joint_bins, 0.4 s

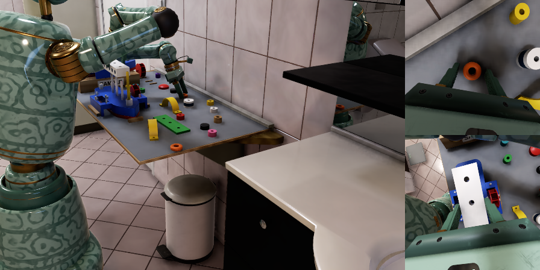R joints 127 21 -90 120 -97 77 -6, 400 40 965, 4 38 -93, 99 -11 0, 53. L joints 89 2 -67 48 -139 86 -34, 706 -6 789, 24 -28 -93, -77 -64 -1, 59. Torso joints 181. Base. Camera -289 -1381 1331, 58 71 -40, 78 -62 2

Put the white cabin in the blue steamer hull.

116 126 117 134 111 116 139 110 128 128 128 128 128 128 128 137 128 128 128 128
